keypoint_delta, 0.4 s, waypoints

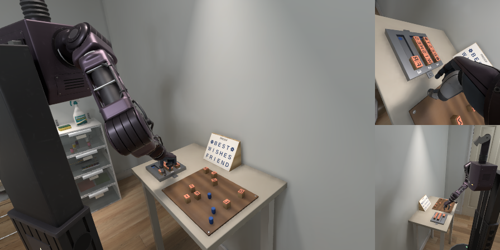R -140 434 726, 0 100 0, 45 0 90, 17, tips 13 19 104, 13 60 105, 5 36 62, -9 34 55, -18 33 50. Base. Camera 491, -4 30 95, 99 11 0

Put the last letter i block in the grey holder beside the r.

R548502423520500491479500507t500501500i500499500m500500500r500500500l500500500 B500500500
